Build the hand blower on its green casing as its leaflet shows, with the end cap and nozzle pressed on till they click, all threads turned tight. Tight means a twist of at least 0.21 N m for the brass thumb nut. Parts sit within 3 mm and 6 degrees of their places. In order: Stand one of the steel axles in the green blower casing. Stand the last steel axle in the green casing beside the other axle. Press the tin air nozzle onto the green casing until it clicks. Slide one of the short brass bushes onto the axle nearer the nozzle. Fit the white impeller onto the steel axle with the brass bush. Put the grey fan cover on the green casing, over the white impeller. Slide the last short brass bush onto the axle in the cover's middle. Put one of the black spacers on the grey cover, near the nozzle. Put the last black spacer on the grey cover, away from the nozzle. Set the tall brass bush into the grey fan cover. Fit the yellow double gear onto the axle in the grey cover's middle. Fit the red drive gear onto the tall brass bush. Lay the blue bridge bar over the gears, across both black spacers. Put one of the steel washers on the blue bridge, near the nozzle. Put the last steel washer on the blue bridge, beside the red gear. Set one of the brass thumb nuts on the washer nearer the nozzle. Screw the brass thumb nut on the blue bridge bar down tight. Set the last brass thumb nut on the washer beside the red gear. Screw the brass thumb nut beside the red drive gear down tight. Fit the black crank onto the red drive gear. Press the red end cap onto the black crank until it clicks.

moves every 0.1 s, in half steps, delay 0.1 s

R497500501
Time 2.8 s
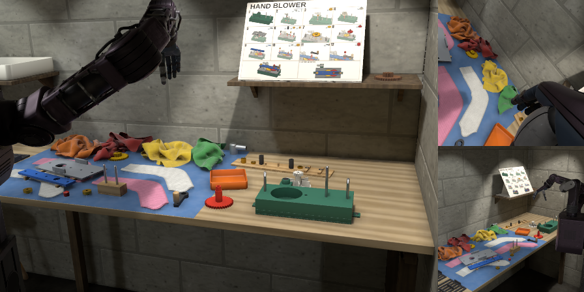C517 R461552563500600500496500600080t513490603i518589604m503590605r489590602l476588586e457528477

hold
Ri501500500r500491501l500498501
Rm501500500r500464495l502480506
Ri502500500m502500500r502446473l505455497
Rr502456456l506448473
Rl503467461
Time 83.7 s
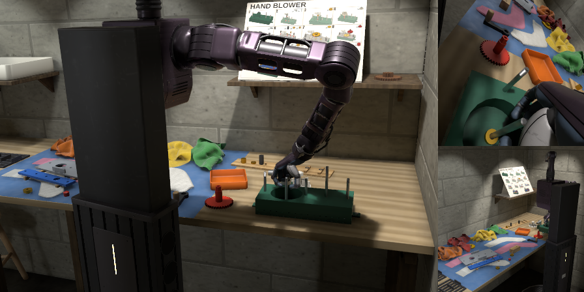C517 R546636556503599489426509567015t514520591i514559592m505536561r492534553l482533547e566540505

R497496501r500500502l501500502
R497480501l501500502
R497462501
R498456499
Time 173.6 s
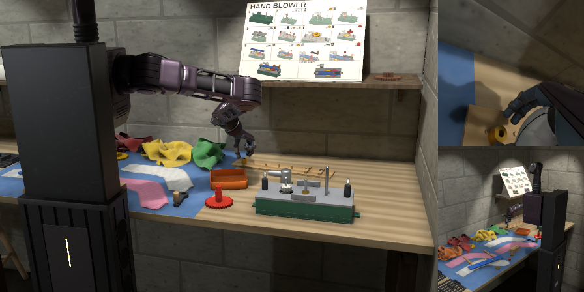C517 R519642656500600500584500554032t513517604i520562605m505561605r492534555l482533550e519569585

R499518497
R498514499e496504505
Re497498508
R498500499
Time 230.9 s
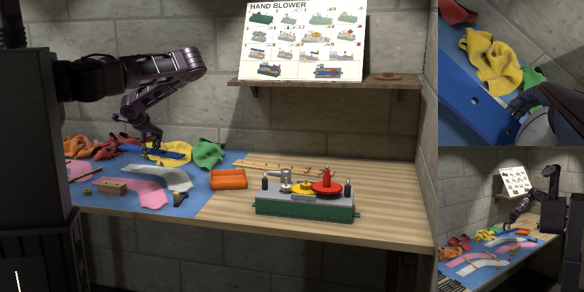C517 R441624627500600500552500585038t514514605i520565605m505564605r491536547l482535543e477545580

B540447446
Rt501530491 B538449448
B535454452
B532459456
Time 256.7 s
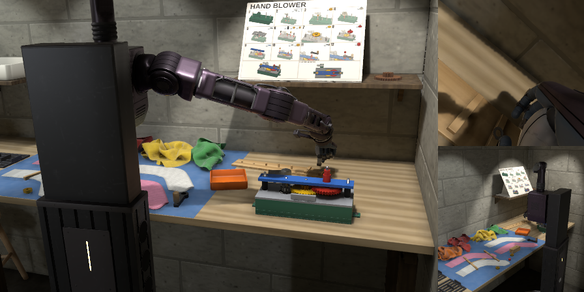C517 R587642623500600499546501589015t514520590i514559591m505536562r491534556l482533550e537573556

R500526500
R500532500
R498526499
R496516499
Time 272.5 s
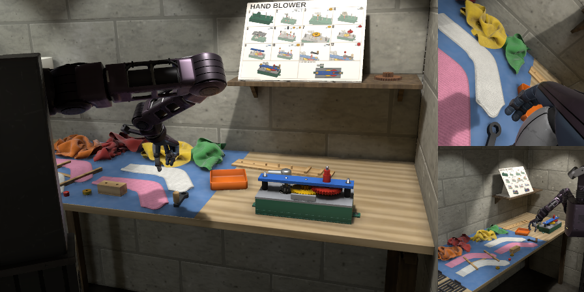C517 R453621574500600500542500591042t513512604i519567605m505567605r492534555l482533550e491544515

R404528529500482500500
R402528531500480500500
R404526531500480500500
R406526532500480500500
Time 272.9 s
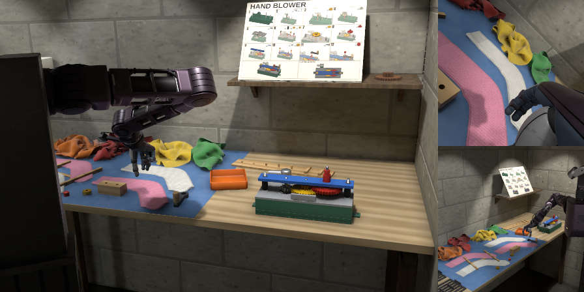C517 R432627581500600500528500596042t513512604i519567605m505567605r492534555l482533550e485554533

R406524532500478500500
R406522532500478500500e440536566
R404520531500480500500e435532564
R404520531500482500500e433532557
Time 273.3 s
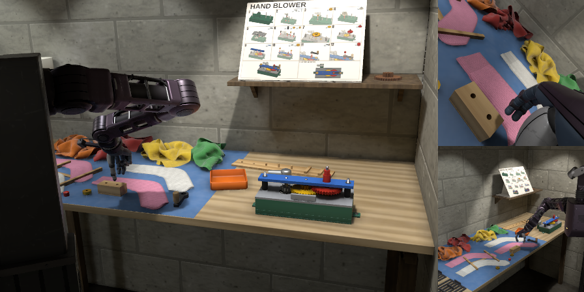C517 R412632588500600500513500599042t513512604i519567605m505567605r492534555l482533550e473564548

R402518531502482501500e428530553
R404516529502482501500
R404514529502484501500
R401512528500486500500
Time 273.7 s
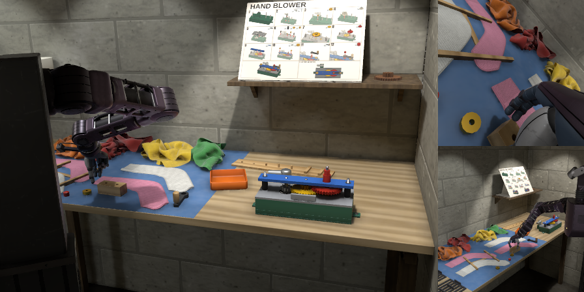C517 R391636595500600500499500600042t513512604i519567605m505567605r492534555l482533550e457570560

R401510526500488500500
R401510522502490501500e415514529
R400508519502492501500e410510525
R398506517502494501500e408512518
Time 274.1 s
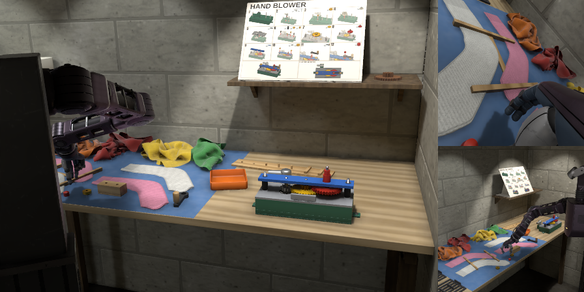C517 R369639601500600500491500600042t513512604i519567605m505567605r492534555l482533550e439575568

R400504513e407514511
R399504508e405512504
R399504502500504500500e397512497
R404502495500510500500e400510489
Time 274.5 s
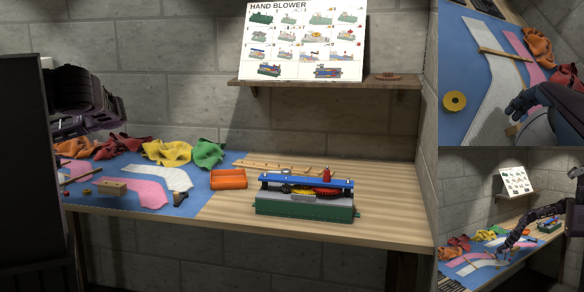C517 R350640604500600500489500599042t513512604i519567605m505567605r492534555l482533550e417577571

R425502490502510501500
R448502490502508501500
R475502493
R491500497
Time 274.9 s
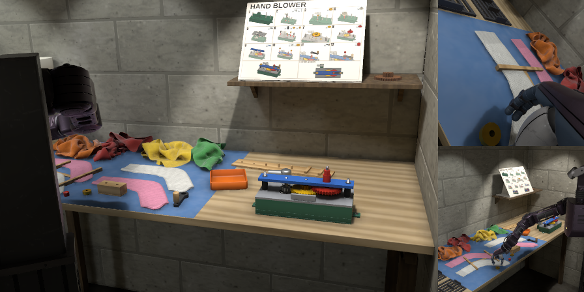C517 R332641603501600500496501600042t513512604i519567605m505567605r492534555l482533550e400579568

hold
hold
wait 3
R501500496
hold
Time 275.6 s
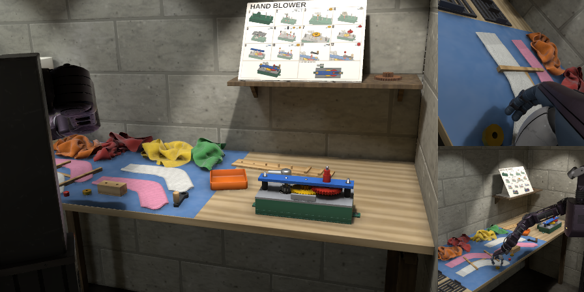C517 R332641603500600500496500600042t513512604i519567605m505567605r492534555l482533550e398580568

hold
hold
R499516497
R497534497
R497534497
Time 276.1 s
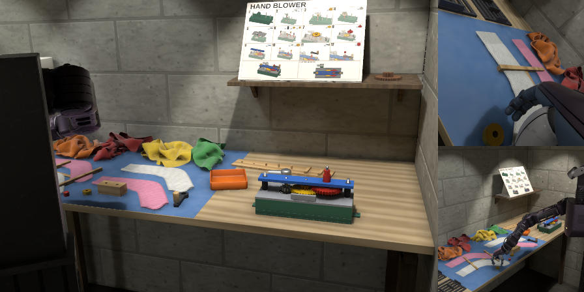C517 R332643603500600500496500600042t513512604i519567605m505567605r492534555l482533550e398580567

R498522499
R501510498
hold
R499500497
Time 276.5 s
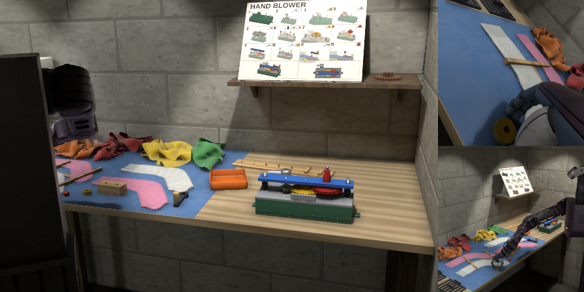C517 R332648603500600500496500600042t513512604i519567605m505567605r492534555l482533550e397583566

Rt500505500i500495500m500495500
hold
Ri500495500m500495500
Rt500504500i500495500m500495500
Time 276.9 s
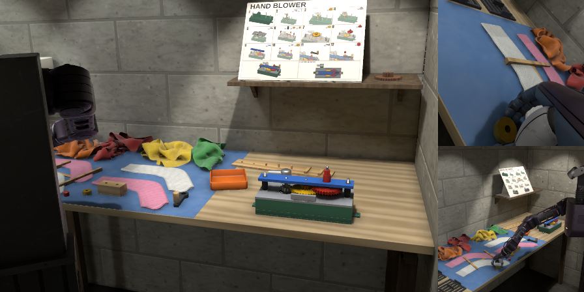C517 R332648603500600500496500600034t513516605i519563605m505563605r492534555l482533550e397583565

Rt500504500i500495500m500495500
Rt500504500i500495500m500495500
Rt500504500i500495500m500495500
Rt500504500i500499500m500495500
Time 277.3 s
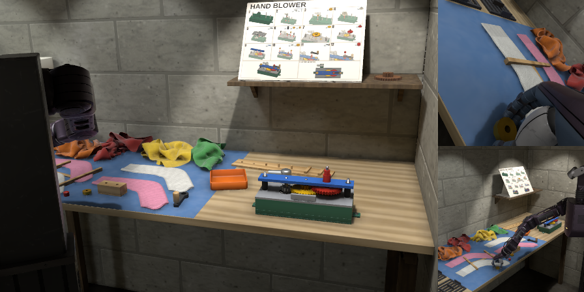C517 R332648603500600500496500600025t513520605i520558606m505557605r492534555l482533550e397583565

Rt500501500i500499500m500499500
Rt501511497i500494498m500496498r500500499l500500499
Rt502521493i499489497m500491496r500500497l500500498
Rt502523492i499488496m499490495
Rt502523492i498487496m499489496l501500498
Rt502523492i498486496r500500498l501501498
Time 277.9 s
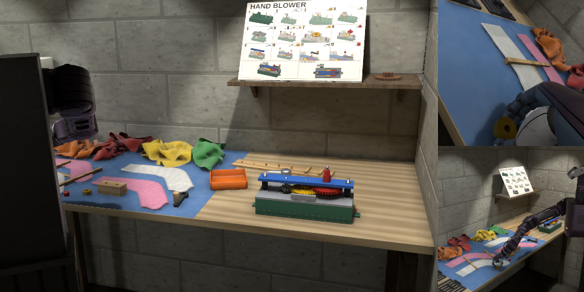C517 R332648603500600500496500600021t513522604i520556605m505555605r492534553l482533548e397583565

Rm500489496r500500498
Rt502524492r500500498l500500498
Rt503525491r500500498l500500498
Ri498486495m500489495r500500498
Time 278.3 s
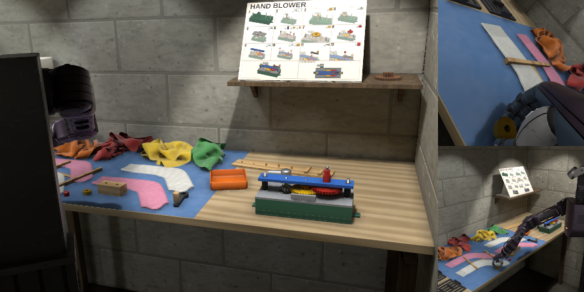C517 R332648603500600500496500600021t513522604i520556605m505555605r492534551l482534546e397583565

Rt503526490i498485495r500500498l500500498
Rr500501498
hold
R501496498
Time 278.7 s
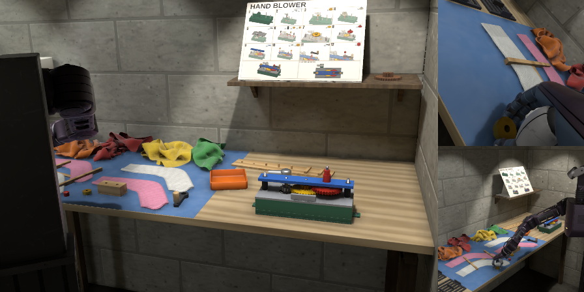C517 R332648603500600500496500600020t513522604i521556605m506555605r492534549l482534544e397583565

R503486499
R511474500502498501500r499501499l500501499
R534472500500494500500e546480519
R560476498500492500500e571480521
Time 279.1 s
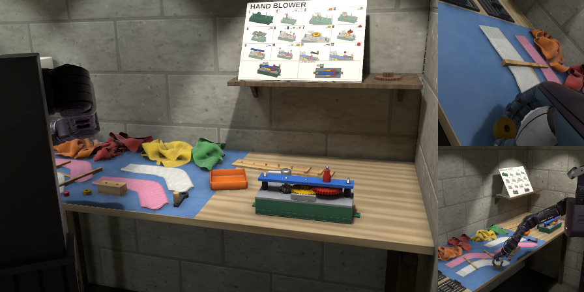C517 R333646603500600500495500600020t513522604i521556605m506555605r492535548l482534543e399582567

R584478498500494500500e593482519
R599478495500496500500e604482512
R607480492e609480503
R607482487e608478494
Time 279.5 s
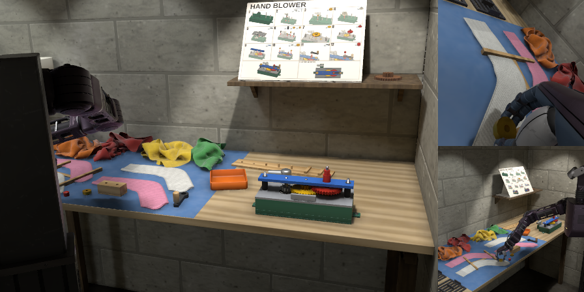C517 R347641603500600501491499600020t513522604i521556605m506555605r491535547l482535543e418578570

R607484485e605478487
R608484484498502499500e602478477
R607484481498504499500t504526490i497485495r500501500e600476470
R607484481500506500500e596472464
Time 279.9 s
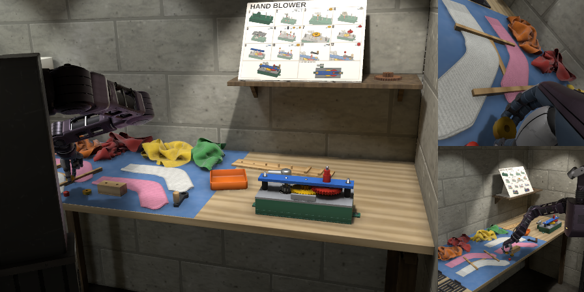C517 R374637600500600500491500600020t513522604i521556605m506555605r491535547l482535543e441573567

R605486480501508498500
R604486478499508497500
R607486475498510499500
R607486475500512500500
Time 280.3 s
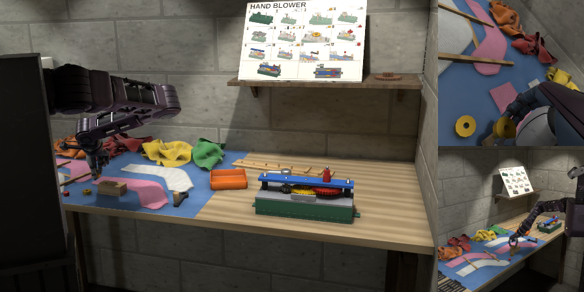C517 R397634596500600500496500600020t514522604i520556605m506555605r491536547l482535543e461568558

R603486473500512500500
R604484471500512500500
R602486471498514499500
R602486471499516497500
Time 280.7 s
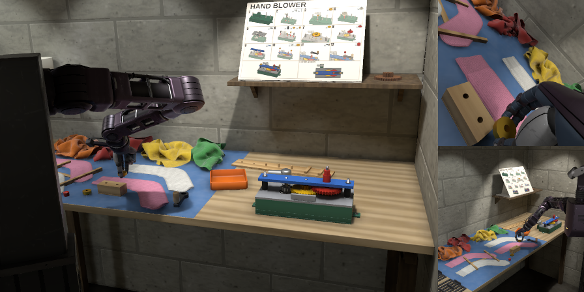C517 R420631590499600501505499600020t514522604i520556605m506555605r491536547l482535543e478560543

R602484471501516498500
R600484470500518500500
R600484470500520500500
R603484469500520500500
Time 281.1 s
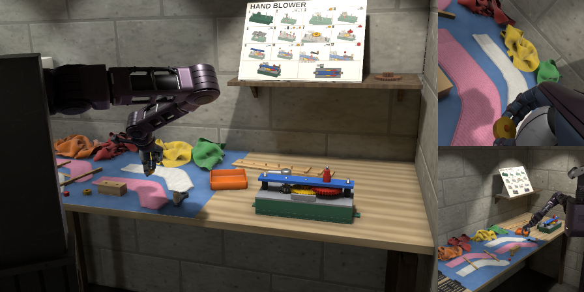C517 R443628584500600500517500598020t514522604i520556605m506555605r491536547l482535543e488551526

R603484469498520499500e520462422
R601484468498522499500
R601482468501522498500
R603482469501522498500
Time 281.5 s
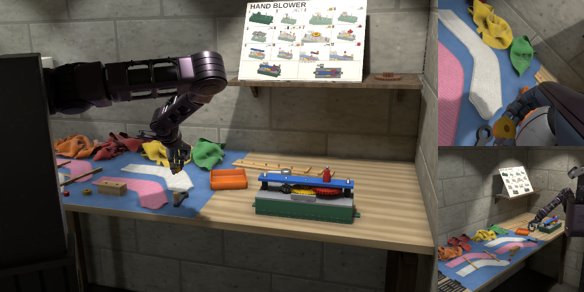C517 R466625577500600500533500595020t514522604i520556605m506555605r491536547l482535543e492542510

R603482469500522500500
R603484469500524500500
R601484473500524500500
R603486473499522497500
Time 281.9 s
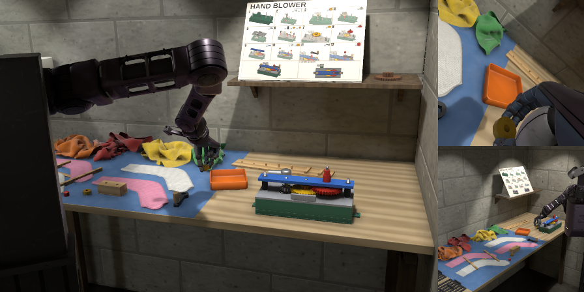C517 R486621571500600500546500589020t514522604i520556605m506555605r491536547l482535543e492535498

R602486475501520498500
R604488476500518500500
R600492476500516500500
R597496479501514498500
